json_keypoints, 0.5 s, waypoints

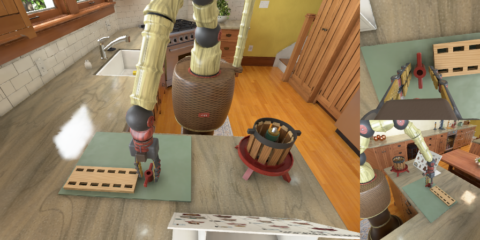R 595 -253 41, 0 0 -100, -10 -99 0, 52. Base. Camera 1028 -127 653, -79 -1 -62, -2 100 1
{"arm": {"points": [594.7, -252.8, 161.4, 598.5, -217.2, 41.4, 591.0, -288.9, 41.5]}, "base": [0.0, 0.0, 0.000]}

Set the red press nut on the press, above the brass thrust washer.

{"arm": {"points": [593.1, -251.5, 160.4, 595.0, -240.5, 40.4, 592.6, -263.8, 40.5]}, "base": [-0.7, -0.3, 0.000]}
